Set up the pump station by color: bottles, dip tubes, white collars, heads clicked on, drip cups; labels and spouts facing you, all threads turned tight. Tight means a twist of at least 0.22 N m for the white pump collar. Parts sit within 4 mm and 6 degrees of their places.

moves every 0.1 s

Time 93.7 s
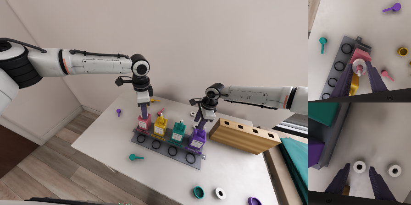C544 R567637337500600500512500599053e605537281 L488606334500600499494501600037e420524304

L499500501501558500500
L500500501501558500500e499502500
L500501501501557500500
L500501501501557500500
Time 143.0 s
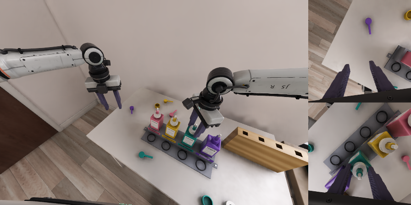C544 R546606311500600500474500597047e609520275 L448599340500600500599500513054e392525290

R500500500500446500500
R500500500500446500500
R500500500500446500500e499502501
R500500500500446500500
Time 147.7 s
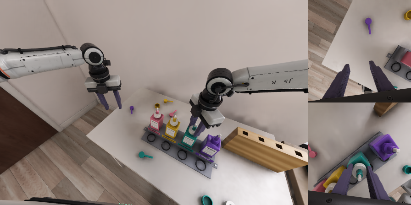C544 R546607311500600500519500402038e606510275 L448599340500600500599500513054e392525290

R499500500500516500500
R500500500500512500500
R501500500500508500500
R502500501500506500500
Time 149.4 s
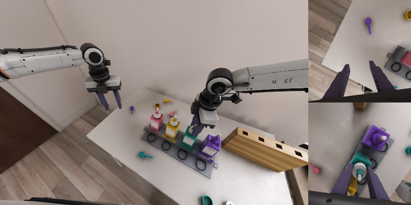C544 R546607311500600500484500401037e605510275 L448599340500600500599500513054e392525290

hold
hold
hold
R499500499500496500500
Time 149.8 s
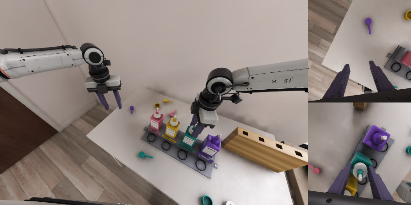C544 R546607311500600500483500401047e605510275 L448599340500600500599500513054e392525290

R499500499500478500500
R500500500500460500500e501502500
R501500500500452500500
R500499500500451500500
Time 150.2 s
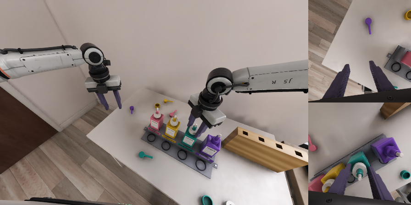C544 R546607311500600500543500410047e606511275 L448599340500600500599500513054e392525290

R500499500500451500500
R500500500500454500485
R500500500500471500500
hold
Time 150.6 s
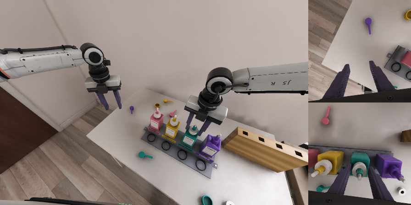C544 R546606311500600500583500445047e607514275 L448599340500600500599500513054e392525290

hold
hold
R500500500500500500500
R500500500500502500500
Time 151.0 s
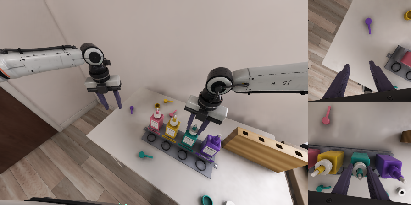C544 R546606311500600500583500445037e607514275 L448599340500600500599500513054e392525290

R500500500500513500493
R501500500500525500500e498494499
R501501500500531500500
R500501500500531500504
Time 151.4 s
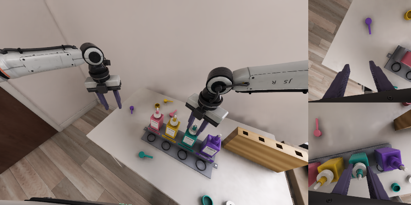C544 R546606311500600500559500419037e606512275 L448599340500600500599500513054e392525290

R500501499500531500500
R500501500500529500500
R500501500500521500500
R500501500500513500500
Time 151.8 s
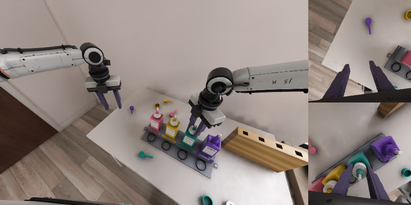C544 R546606311500600500527500404037e606511275 L448599340500600500599500513054e392525290

R500501500500509500500
R499501500500507500500
hold
hold
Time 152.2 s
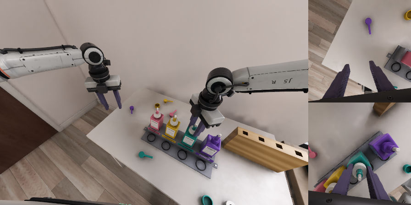C544 R546606311500600500521500402037e606511275 L448599340500600500599500513054e392525290

R499500500500501500517
hold
hold
hold
hold
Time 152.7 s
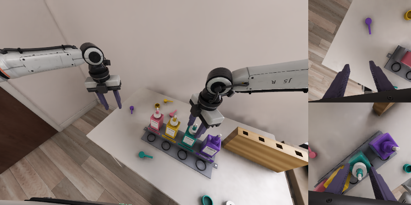C544 R546606311500600500520500402054e606511275 L448599340500600500599500513054e392525290

hold
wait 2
R500487500 L493498501500498500500
R500473500 L485496501500496500500
R500461498500499500500 L475498502500493500500
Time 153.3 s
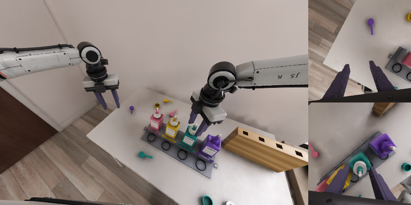C544 R546601311500600500520500402054e606508274 L445598340500600500599500516054e390525289

R498458493500495500500e503480487 L469502502500491500500
R493471478500485500500 L473503502500492500500
R488490464499476500500 L481502501500495500500
R487509457499471500500 L491501501
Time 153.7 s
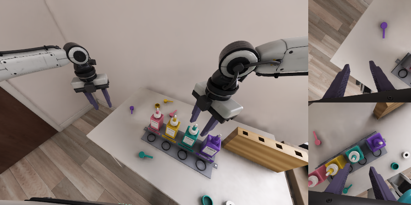C544 R543588302500600500540500408054e608502269 L434599341501600500596499527054e385526284

R487521457500471500500
R491524469500479500500
R495521484499489500500
R498513494 L500500500
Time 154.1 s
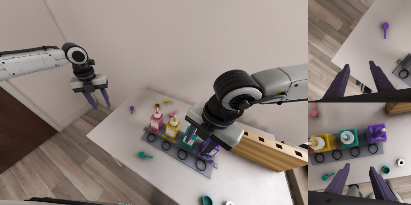C544 R539598288500600500567500426054e607506271 L433599341500600500596500527054e384527284

R499505499
hold
hold
hold
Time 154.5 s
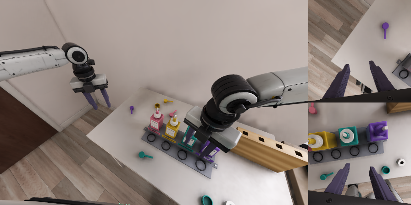C544 R538599288500600500567500426054e607506272 L433599341500600500596500527054e384527284

B500500494
B500500485
B500500474
R501500500 L501500500 B500500464
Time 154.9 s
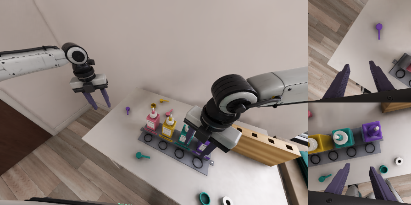C544 R538599288500600500567500426054e606506273 L433599341500600500596500527054e383527282

B500500454
R501500499 L501500500 B500500446
B500500439
L501500501 B500500433
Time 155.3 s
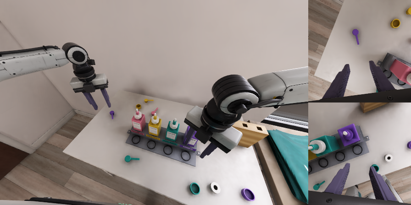C544 R539599287500600500567500426054e606506274 L434599341500600500596500527054e383527281

B500500428
L501500500 B500500425
B500500423
B500500423
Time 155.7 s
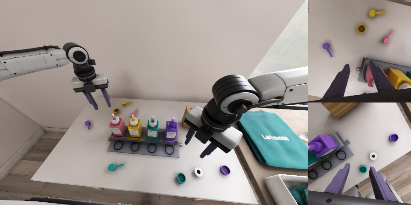C544 R539599287500600500567500426054e606506275 L434599341500600500596500527054e383527281

B500500425
B500500428
B500500432
B500500438
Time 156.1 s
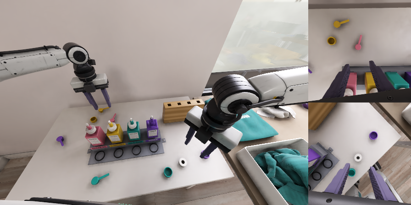C544 R539599287500600500567500426054e606506274 L434599341500600500596500527054e383527282

B500500446
L499500500 B500500454
B500500463
B500500472
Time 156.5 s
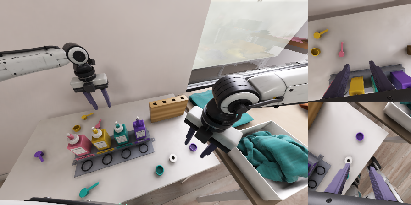C544 R539599287500600500567500426054e607506272 L434599341500600500596500527054e384527283

L499500499 B500500483
R499500501 L498500499 B500500493
hold
hold
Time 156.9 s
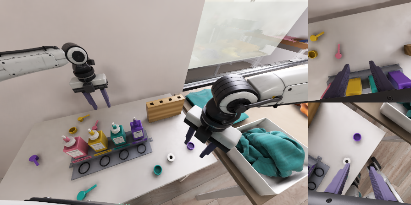C544 R538599288500600500567500426054e607506272 L433599341500600500596500527054e384527284

hold
hold
R497502501500491500500 L492502502500493500500
R493503502500481500500 L482506504500485500500
R489505503500471500500 L468511506500475500500
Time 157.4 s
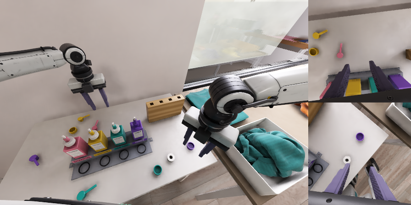C544 R537599288500600500574500433054e606507273 L431599342500600500594500534054e383527283

R486507504500463500500 L458516508500466500500
R485510505500459500500 L453521510500461500500
R485514505500458500500e486509514 L451525511500459500497e492507491
R485518505500458501500e484511514 L451529510500459500500e496507494
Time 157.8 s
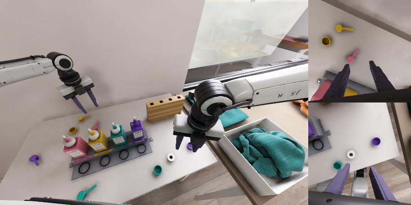C544 R531604290501600500600499492054e600511279 L409609346501600500557500582054e379531278

R485522504500458501500e485514514 L452531509500460501500
R485532504500459501500e482521516 L454533509500462501500
R486541504501462500500e480525517 L456533510501463501494
R489548504501470501500e483529514 L458533509501465501500
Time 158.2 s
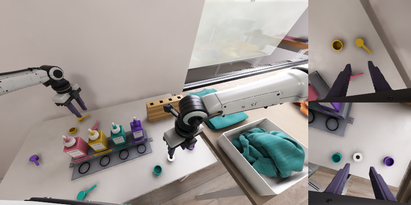C544 R524618292501600500586500552054e592520287 L389624350500600500500500600047e379536279

R493550502500480501500e486530511 L462532508500469500500
R497540501500490500500 L473526506500478500500
R499526501 L485518504501487501500
R500513500501499501500 L493509501
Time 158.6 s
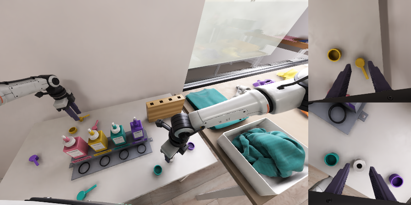C544 R522636293501600499574500567054e587531290 L376635353501600499465501594047e383542282

hold
L500500500500500500500
R500500500500501500500
R500500500
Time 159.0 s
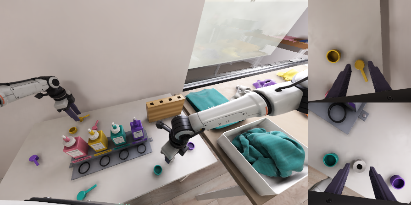C544 R522637293500600500574500567054e587531290 L376636353500600500464500593047e383543283

R500501500
R499508500
R499515500
R499517501
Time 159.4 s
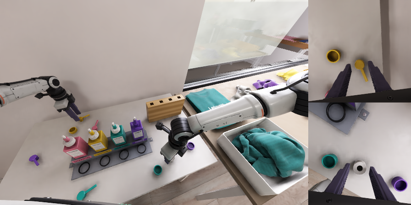C544 R522640293500600500574500567054e586534291 L376636353500600500464500593047e383543283

R500515500
R500508500
R500502500
hold
hold
R500500500500500500480
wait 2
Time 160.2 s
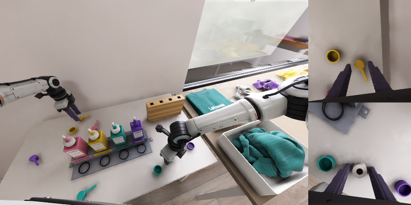C544 R522644293500600500574500567054e585537291 L376636353500600500464500593047e383543283

hold
hold
hold
R500493500
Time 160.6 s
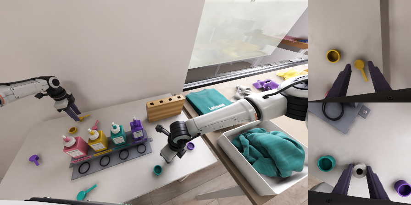C544 R522644293500600500574500567037e585537291 L376636353500600500464500593047e383543283

R500480500500500500496
R498465502500498500500
R495451503500493500500e504467496
R490443506500487499500e500462496
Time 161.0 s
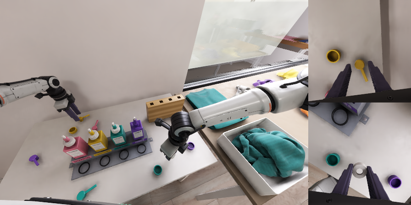C544 R520629293499600501571500571036e587527290 L376636353500600500464500593047e383543283

R485443509499480499500e494468497
R479447513499472500500
R473452517500464500500
R469459519500459500500
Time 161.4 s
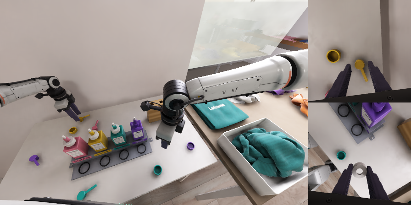C544 R512606299500600500536500593036e583516289 L376636353500600500464500593047e383543283

R466468521500456500500
R466475522500455500500
R466478522500455500500
R466479521501454500500
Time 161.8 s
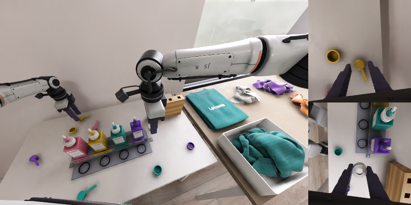C544 R497593309500600499469501595036e569515292 L376636353500600500464500593047e383543283

R466480521501454500500
R467484521501456501500
R468490520500458501500
R475501516501466500500
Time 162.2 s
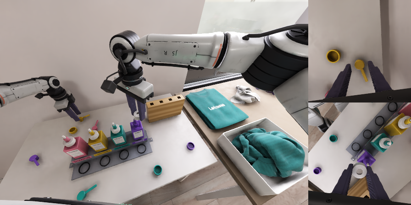C544 R484586317500600499421500561036e553518293 L376636353500600500464500593047e383543283

R486512510501480500500
R495514505501491501500
R499508502
hold
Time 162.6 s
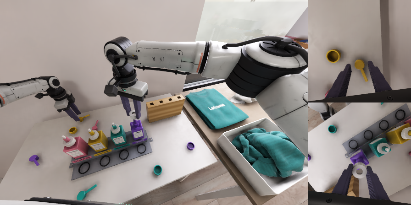C544 R478590320500600500407500537036e548521293 L376636353500600500464500593047e383543283

L500500500
hold
R500505500
R500514500
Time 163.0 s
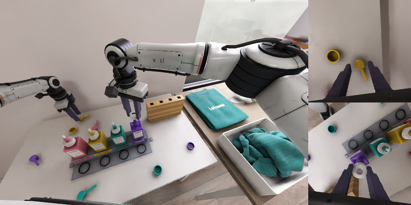C544 R478592320500600500407500537036e548522294 L376636353500600500464500593047e383543283

R499520499
R499522500
R500521500
R500518500500500500500
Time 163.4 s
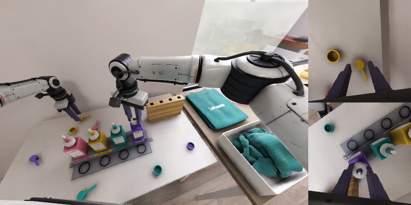C544 R478601320500600500407500537036e548526294 L376636353500600500464500593047e383543283

R501515500
R500512500
R500507500
R500503500
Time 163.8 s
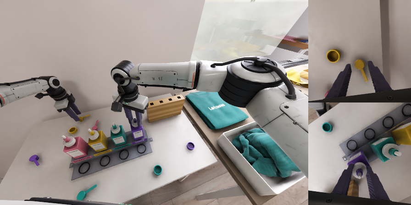C544 R478605320500600500407500537036e548529294 L376636353500600500464500593047e383543283

hold
hold
R500502500500524500500e500494499
R500502500500549500500
R500502500500557500500
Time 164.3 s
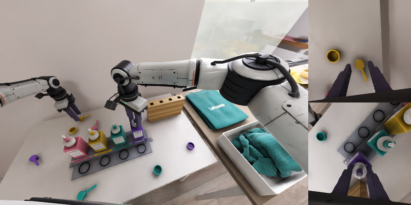C544 R478605320500600500426500568036e548527294 L376636353500600500464500593047e383543283

R500502500500557500500
R500502500500557500500
R500502500500558500500
R500502500500558500500
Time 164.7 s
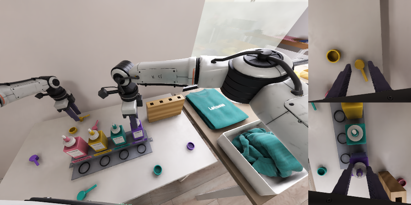C544 R478605320500600500505500600036e547525294 L376636353500600500464500593047e383543283

R500502500500558500500
R500502499500558500500
R500502499500557500500
R500502499500557500500
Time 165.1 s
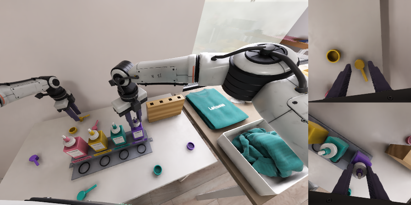C544 R478605320500600500579500561036e546523293 L376636353500600500464500593047e383543283

R500502499500558500500
R500502499500558500500e496492498
R500502499500558500500
R500502499500557500500
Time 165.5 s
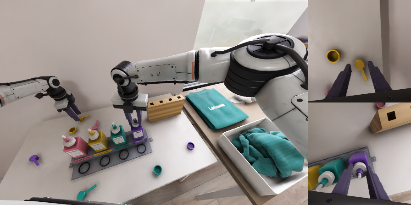C544 R478606320500600500597500477036e545520293 L376636353500600500464500593047e383543283

R500502499500557500500
R499502499500558500500
R499502499500558500500
R500502500500557500500e493490496
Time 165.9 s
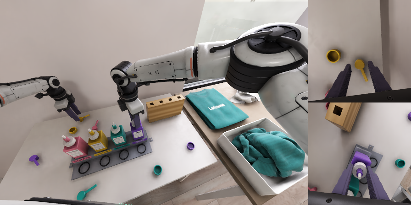C544 R478606320500600500545500411036e543516291 L376636353500600500464500593047e383543283

R500502500500553501511
R499502500500534500500
hold
R500502500500502500500
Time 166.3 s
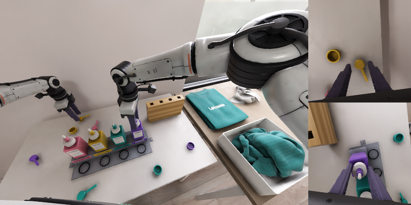C544 R478606320500600500496500400047e542514290 L376636353500600500464500593047e383543283

R500500500500497500500
R500499500500477500500
R500500500500455500500
R500500500500446500500
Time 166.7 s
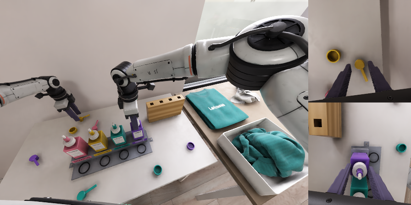C544 R478606320500600500530500405047e543515291 L376636353500600500464500593047e383543283

R500500500500445500500
R500500500500445500500
R500500500500444500500 L500500500
R500500500500444500500
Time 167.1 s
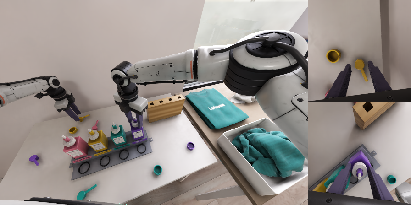C544 R478606320500600500592500460047e545519292 L376636353500600500464500593047e383543283

R500500500500445500500
R500500500500445501500
R500500500500445500500
R500500500500445500500
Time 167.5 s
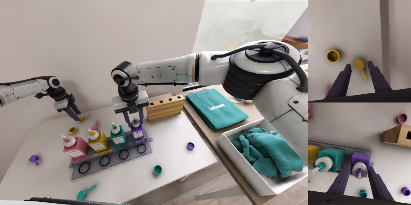C544 R478606320500600500590500543047e546523293 L376636353500600500464500593047e383543283

R500500500500444500500
R500500500500444500500
R500500500500445500500
R500500500500445500500
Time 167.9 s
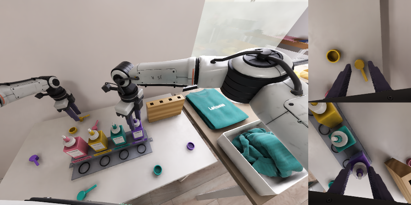C544 R478606320500600500537500593047e547526294 L376636353500600500464500593047e383543283

R500500500500445500500
R500500500500445500500
R500500500500444500500
R500500500500444500500
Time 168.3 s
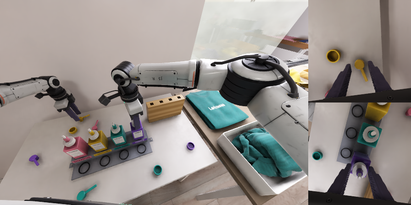C544 R478606320500600500445500584047e548528294 L376636353500600500464500593047e383543283

R500500500500445500500
R500500500500445500500e499499500
R500500500500449500487
R500500500500468500500
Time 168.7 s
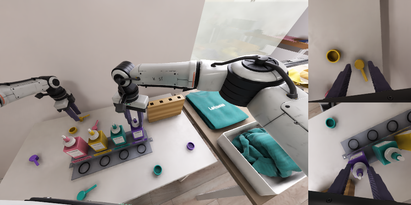C544 R478606320500600500401500517047e548528294 L376636353500600500464500593047e383543283

R500500500
hold
R500500500500500500496
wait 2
R500500500500524500500
